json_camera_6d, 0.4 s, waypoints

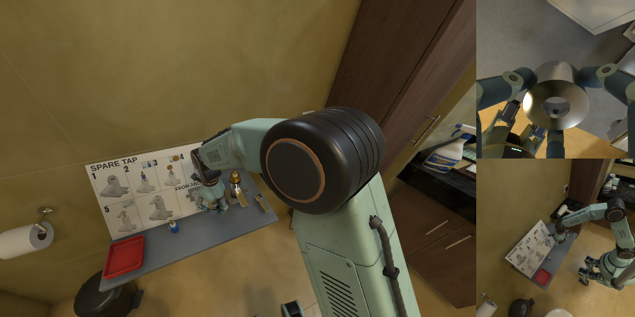R -93 193 634, 1 78 62, 91 -26 32, 46, tips 0 -30 146, 27 16 146, -28 16 146. Camera 632, 0 -78 -62
{"arm": {"position": [-0.093, 0.193, 0.634], "rotation": [-0.408, -0.565, 0.717, 0.913, -0.258, 0.317], "gripper": 0.046, "thumb": [0.000, -0.030, 0.146], "index": [0.027, 0.016, 0.146], "middle": [-0.028, 0.016, 0.146]}}

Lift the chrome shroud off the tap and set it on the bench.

{"arm": {"position": [-0.096, 0.246, 0.668], "rotation": [-0.156, -0.610, 0.777, 0.988, -0.096, 0.124], "gripper": 0.031, "thumb": [0.000, -0.008, 0.137], "index": [-0.001, 0.000, 0.132], "middle": [0.001, 0.000, 0.132]}}
